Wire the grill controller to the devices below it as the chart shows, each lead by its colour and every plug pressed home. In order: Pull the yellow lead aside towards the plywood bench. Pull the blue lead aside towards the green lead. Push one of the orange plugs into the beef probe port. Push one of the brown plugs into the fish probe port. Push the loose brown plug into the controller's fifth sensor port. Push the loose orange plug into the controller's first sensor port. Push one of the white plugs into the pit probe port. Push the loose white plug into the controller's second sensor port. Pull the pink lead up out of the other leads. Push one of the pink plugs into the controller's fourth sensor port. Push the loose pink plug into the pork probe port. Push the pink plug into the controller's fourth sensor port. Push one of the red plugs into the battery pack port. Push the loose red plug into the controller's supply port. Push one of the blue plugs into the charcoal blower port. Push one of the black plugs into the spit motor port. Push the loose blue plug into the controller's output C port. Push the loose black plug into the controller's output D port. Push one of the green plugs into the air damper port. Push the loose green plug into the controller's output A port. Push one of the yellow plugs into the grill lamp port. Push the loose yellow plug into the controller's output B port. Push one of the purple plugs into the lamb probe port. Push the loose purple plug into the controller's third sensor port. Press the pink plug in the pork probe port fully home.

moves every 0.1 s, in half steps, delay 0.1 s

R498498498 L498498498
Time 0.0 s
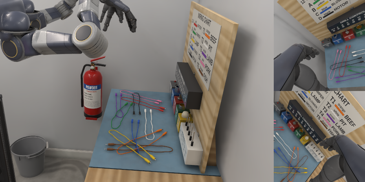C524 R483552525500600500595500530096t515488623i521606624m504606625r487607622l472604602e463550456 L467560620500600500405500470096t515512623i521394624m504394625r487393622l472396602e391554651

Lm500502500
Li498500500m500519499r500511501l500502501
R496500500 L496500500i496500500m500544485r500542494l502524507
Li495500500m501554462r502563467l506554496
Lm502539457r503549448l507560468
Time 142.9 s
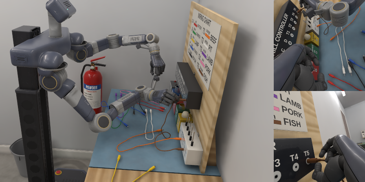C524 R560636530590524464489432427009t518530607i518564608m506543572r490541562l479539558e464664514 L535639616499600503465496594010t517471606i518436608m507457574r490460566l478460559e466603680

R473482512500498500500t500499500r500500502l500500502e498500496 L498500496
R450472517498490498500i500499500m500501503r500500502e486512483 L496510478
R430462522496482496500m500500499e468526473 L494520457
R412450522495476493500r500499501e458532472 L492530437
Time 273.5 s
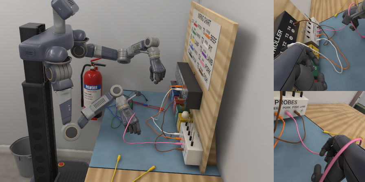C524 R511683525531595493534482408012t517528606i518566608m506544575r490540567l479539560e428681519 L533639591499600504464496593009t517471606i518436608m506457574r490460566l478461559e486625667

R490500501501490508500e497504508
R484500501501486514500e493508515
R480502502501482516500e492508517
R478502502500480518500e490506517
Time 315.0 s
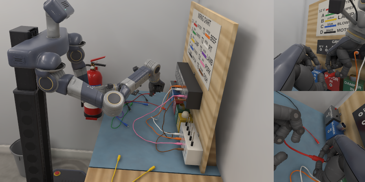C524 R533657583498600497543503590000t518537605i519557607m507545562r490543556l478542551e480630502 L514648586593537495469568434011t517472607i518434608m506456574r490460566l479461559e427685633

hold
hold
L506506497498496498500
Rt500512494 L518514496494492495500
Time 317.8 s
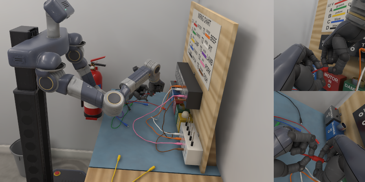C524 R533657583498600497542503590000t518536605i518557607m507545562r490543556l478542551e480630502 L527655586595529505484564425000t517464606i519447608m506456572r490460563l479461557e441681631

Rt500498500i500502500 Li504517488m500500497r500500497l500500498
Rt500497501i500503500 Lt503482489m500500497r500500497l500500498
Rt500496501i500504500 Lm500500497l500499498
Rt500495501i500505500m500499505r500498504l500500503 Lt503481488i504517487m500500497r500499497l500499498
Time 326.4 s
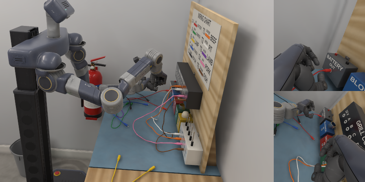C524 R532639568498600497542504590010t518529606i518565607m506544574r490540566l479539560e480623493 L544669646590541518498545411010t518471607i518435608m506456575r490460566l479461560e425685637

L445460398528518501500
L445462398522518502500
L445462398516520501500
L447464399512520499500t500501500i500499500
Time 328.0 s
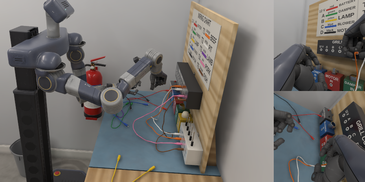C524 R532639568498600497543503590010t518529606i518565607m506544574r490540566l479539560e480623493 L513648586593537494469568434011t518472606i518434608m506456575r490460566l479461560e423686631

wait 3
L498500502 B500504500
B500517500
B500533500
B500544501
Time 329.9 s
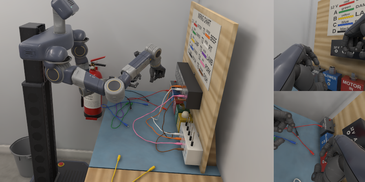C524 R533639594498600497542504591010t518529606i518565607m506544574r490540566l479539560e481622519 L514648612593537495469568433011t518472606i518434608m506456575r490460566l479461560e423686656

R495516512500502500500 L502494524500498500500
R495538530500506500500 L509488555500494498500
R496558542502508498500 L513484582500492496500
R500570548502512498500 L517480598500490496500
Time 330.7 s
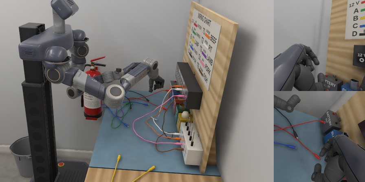C524 R538666610499600499555502583010t518529606i518565607m506544574r490540566l479539560e480634528 L520641643594534505479569431011t518472606i518434608m506456575r490460566l479461560e406686647

R556570523502516498500 L505492535
R557554511502514496500 L499496510
R550536505
R536522499500504498500
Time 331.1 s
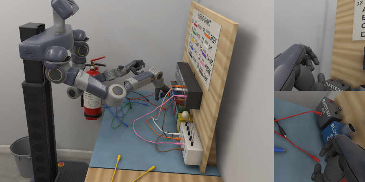C524 R549678614499600500563500578010t518529606i518565607m506544574r490540566l479539560e481637536 L521640648594534507480569430011t518472606i518434608m506456575r490460566l479461560e406686647

R520508498
hold
hold
R498498498
R498500502
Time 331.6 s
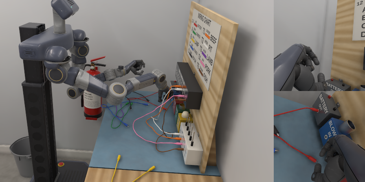C524 R553680614500600500564500577010t518529606i518565607m506544574r490540566l479539560e481636540 L521640648594534507480569430011t518472606i518434608m506456575r490460566l479461560e406686647

R495508514
R491516527
R489530537502502500500
R488542539502504498500
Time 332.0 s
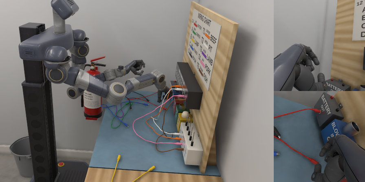C524 R552683618500600500564500577010t518529606i518565607m506544574r490540566l479539560e481637542 L521640648594534507480569430011t518472606i518434608m506456575r490460566l479461560e406686647

R491550527500504498500
R495550516
R498542504e497508512
R498528500
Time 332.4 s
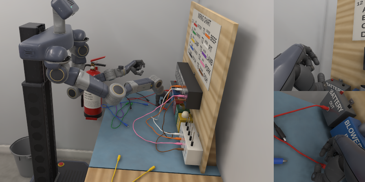C524 R551694623500600500565500576010t518529606i518565607m506544574r490540566l479539560e479641547 L521640648594534507480569430011t518472606i518434608m506456575r490460566l479461560e406686648

R498518498
R496512500
hold
hold
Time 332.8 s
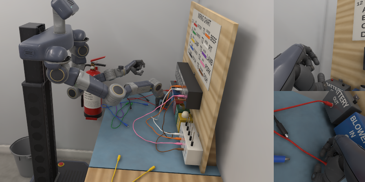C524 R551698623501600500565499576010t518529606i518564607m506544574r490540566l479539560e479642548 L521640648594533507481569430011t518472606i518434608m506456575r490460566l479461560e406686648

Rt500504501i500497501
Ri501496501
Rt500504500i501496500
R498502498i501495500
Rt500502500i500495500
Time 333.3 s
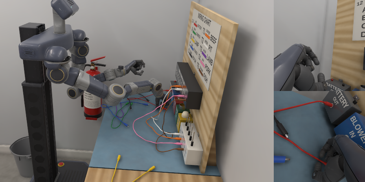C524 R551697623501600501565499576004t518533607i518561608m506544574r490540566l479539560e479642548 L521640648594534507480569430011t518472606i518434608m506456575r490460566l479461560e406686648

hold
Rt500502500i500496500
Rt500503500i501496500
Ri501496500
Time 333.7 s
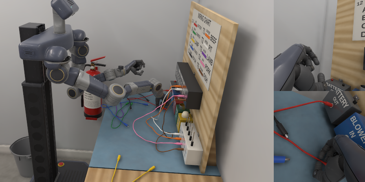C524 R551698623501600501565499576000t518535606i519556607m506544574r490540566l479539560e479642548 L521640648594534507480569430011t518472606i518434608m506456575r490460566l479461560e406686648

Rt500503500i500496500
Rt500503500i500496500
Rt500504500i500496500
Rt500505499i501496499
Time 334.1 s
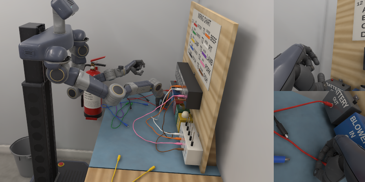C524 R551697623501600501565499576000t518537607i519553608m506544574r490540566l479539560e479642548 L521640648594533507481569430011t518472606i518434608m506456575r490460566l479461560e406686648

Rt500501499i500499499
Rt501507496i502493496m500500499r500500498l500500499
Rt502514492i503488492m500500497r500500497l500500497
R496500500t502518489i503484489r500500497l501500497
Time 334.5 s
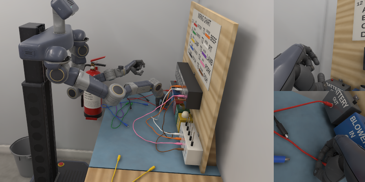C524 R551697623501600501565499576000t518538607i520552608m506544574r490540566l479539560e479642548 L521640648594534507480569430011t518472606i518434608m506456575r490460566l479461560e406686648

R492492501m500500497r500500497
R488486503m500500497r500500497l501501497
R477480506m500500497r500500497
R463480511t503518488m500500497r500500497l500500498
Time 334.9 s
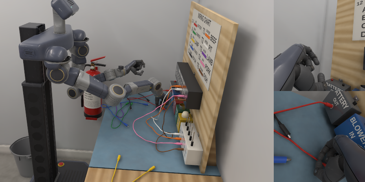C524 R550696624500600500565500576000t518539607i519551608m506544570r490540562l479539556e479642547 L521640648594534507480569430011t518472606i518434608m506456575r490460566l479461560e406686648

R452484516i504484488m500500497r500500497l500500498
R446490517m500500497l500500498
R448500515m500500497r500501498l500501498
R457506512
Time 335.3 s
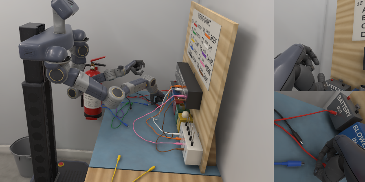C524 R541693627501600501565499576000t518539607i519552608m506544566r491540558l479540553e478644543 L521640648594533507481569430011t518472606i518434608m506456575r490460566l479461560e406686648

R471510509m500501498l500501499
R481514506r499501499
Rt501512492i502491493m500500502r499500501l500500501
R494504499t501501497i500503497m500497504r500499506l501499505
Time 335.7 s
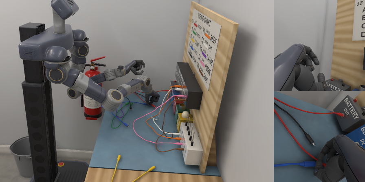C524 R534695629501600501566499576000t518539607i519552608m506545563r490541557l479541552e477647542 L521640648594534507480569430011t518472606i518434608m506456575r490460566l479461560e406686648

R496504500t500492500i498512500m500499509r500499505l500499504
Rt500489501i498513501m500500508
Rt500488503r500500502l500500502
Rt500491502r500500502
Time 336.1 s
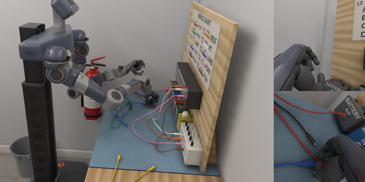C524 R534696629501600500565499576003t517534605i518562607m507543572r490540562l478540556e477647542 L521640648594534507480569430011t518472606i518434608m506456575r490460566l479461560e406686648

Ri500499500m500500501r500500502l500500502
R498498500i500499500r500500502l500500502
R498478500t500501500r500500502e508486497
R498452500t500503499
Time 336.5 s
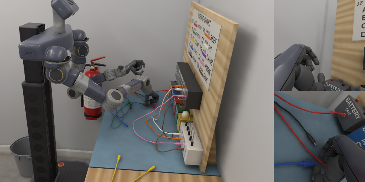C524 R534696629500600500565500576013t517525607i518565608m507543574r490540565l478540558e477647542 L521640648594534507480569430011t518472606i518434608m506456575r490460566l479461560e406686648

R500430498t500503499l501499501
R500418498t500502500
R498422498
R496434500t500501500
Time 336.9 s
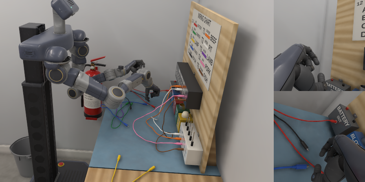C524 R534682629501600500565499576010t517528606i517565608m507543574r490540566l479539560e480641541 L521640648594533507481569430011t518472606i518434608m506456575r490460566l479461560e407687648

R498462500e508476501
R498486500
hold
hold
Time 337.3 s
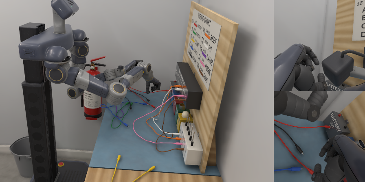C524 R534673629501600500566499576009t517529606i517565608m507543574r490540566l479539560e481636540 L521640648594534507480569430011t518472606i518434608m506456575r490460566l479461560e406686648

hold
R494498473500506500500
R493498445500512500500
R506502418500522500500
R521508408500530502500
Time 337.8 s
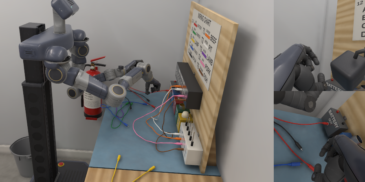C524 R533673624501600500569499573009t517529606i517565608m507543574r490540566l479539560e480638535 L521640648594534507480569430011t518472606i518434608m506456575r490460566l479461560e406686648

R543518422500532502500e491506463
R563526446500528502500e501496492
R561526472498518500500
R545520490498510500500
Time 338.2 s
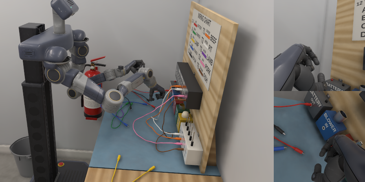C524 R542677607499600501583500555009t517529606i517565608m507543574r490540566l479539560e478640527 L521640648594534507481569430011t518472606i518434608m506456575r490460566l479461560e406687648

R522510498
R506500499500500498500
hold
hold
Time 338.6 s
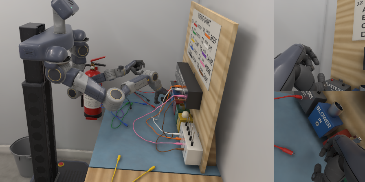C524 R549680606499600500586501552009t517529606i517565608m507543574r490540566l479539560e479640530 L521640648594534507480569430011t518472606i518434608m506456575r490460566l479461560e406686648

R491504513500498500500
R483510529500496500500
R478516540500492500500
R474520546500490498500
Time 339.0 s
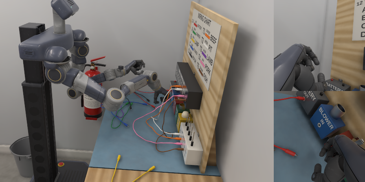C524 R547682609500600500584500554009t517529606i517565608m507543574r490540566l479539560e479641533 L521640648594534507480569430011t518472606i518434608m506456575r490460566l479461560e406686648

R471530548500486498500
R474540546500484500500
R483544531
R491544515e495512512
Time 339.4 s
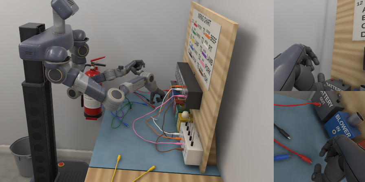C524 R542688619500600500579500561009t517529606i517565608m507543574r490540566l479539560e478643537 L521640648594534507481569430011t518472606i518434608m506456575r490460566l479461560e406686648

R493536505
R496526502
R498516500
R498510498
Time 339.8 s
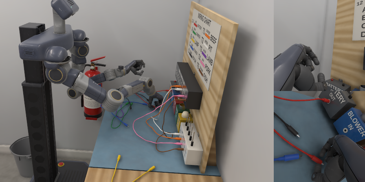C524 R541697621500600500578500562009t517529606i517565608m507543574r490540566l479539560e477646539 L521640648594534507480569430011t518472606i518434608m506456575r490460566l479461560e406686648

R498504498
hold
Rt500504500i500496500
hold
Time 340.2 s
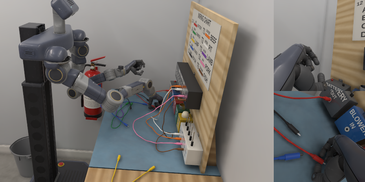C524 R541698621500600500578500562009t517529606i518565607m507543574r490540566l479539560e477646539 L521640648594533507481569430011t518472606i518434608m506456575r490460566l479461560e406686648

Rt500504500i500496500
Ri500496501
Rt500502500i500496501
Rt500502500i500496500
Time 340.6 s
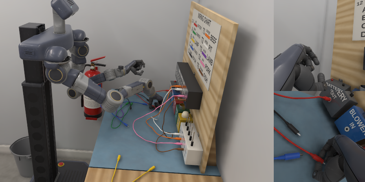C524 R541697621500600500578500562002t517534606i518560608m507543574r490540566l479539560e477646539 L521640648594534507480569430011t518472606i518434608m506456575r490460566l479461560e406686648

Rt500498500i500499500
Rt501504497i501494497m500500499r500501499l500501499
Rt501511493i502489493m500500497r500500497l500500497
Rt502516491i503486491
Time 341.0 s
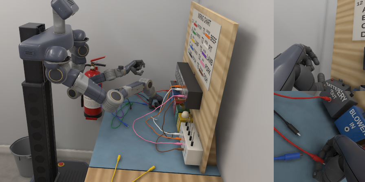C524 R541698621500600500578500562001t518534606i519557607m507543573r490540565l479539559e477646539 L521640648594534507480569430011t518472606i518434608m506456575r490460566l479461560e406686648

R498500500m500500497r500500497l501500497
Rt502515493i503486493m500500497r500500497
Rt502514493m500500497r500500497l501501498
Ri503486492m500500497r500500497l500500498
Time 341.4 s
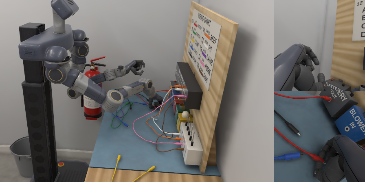C524 R541698621500600500579500562000t518536605i519556607m507543568r490540561l479539555e477646539 L521640648594533507481569430011t518472606i518434608m506456575r490460566l479461560e406686648

Rm500500497r500500497l500500498
R498498500
R494488499m500500497r500501498l500501498
R490474499500498500500
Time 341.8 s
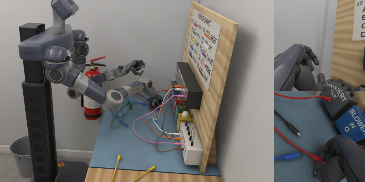C524 R541697621500600500578500562000t518536605i519556607m507543565r491540558l479540553e477646539 L521640648594534507480569430011t518472606i518434608m506456575r490460566l479461560e406686648

R486454495500496498500
R483440490500494500500m500501499r499501499l500501499
R482426482500488502500e510472475
R482416474498480502500e511466469 L496500496
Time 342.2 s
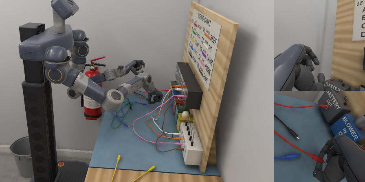C524 R538687620500600500576500565000t518536605i519556607m507544563r490541557l479541552e478644536 L521640648594533507481569430011t518472606i518434608m506456575r490460566l479461560e406686648

R483410462498476502500m500501499r500502499l500501499e509464463 L494504479500504500500
R486408453500472502500e508464463 L492508459500506502500
R491414449498468502500e505464466 L488510439500506502500
R494426453498466502500 L485514424500506502500
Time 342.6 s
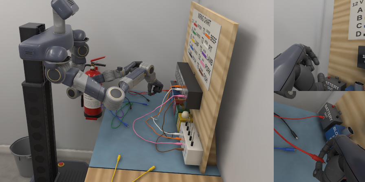C524 R536668611500600499562501578000t518536605i519556607m507545562r490543556l478542551e479637528 L520642642594534504478569431011t518472606i518434608m506456575r490460566l479461560e406686647

R495446471498470502500 L484518412500508502500
R493466489498476502500 L484520408500508502500
R491482507498482502500 L486518414500506502500
R490490517500488500500 L487514426500506502500e585492532
